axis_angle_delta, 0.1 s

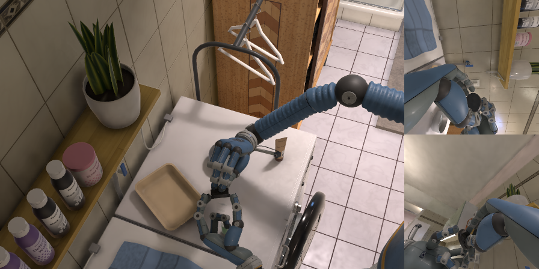R 768 134 290, 1 98 -20, 16 20 97, 3, tips 27 62 196, 42 92 199, 11 90 198, -19 69 90. L 751 180 274, 37 -83 41, -92 -26 30, 73, tips 27 -25 198, 42 -124 200, 11 -124 200, -18 -65 107. Camera 383 833 1728, 31 -49 -82, -89 -45 -7

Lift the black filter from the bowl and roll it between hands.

right position: 0.0 0.0 0.0; rotation: 0.26 -0.95 -0.18 0.1; gripper: 0.0; thumb: 0.2 0.9 -0.3; index: -0.1 -0.6 -0.2; middle: 0.0 -0.3 -0.1; ring: 0.0 0.0 0.0
left position: 0.2 -0.8 0.3; rotation: -0.94 0.26 0.24 0.8; gripper: 6.6; thumb: 0.0 -0.4 0.0; index: 0.0 0.5 0.0; middle: 0.0 0.5 0.0; ring: 0.0 0.0 0.0
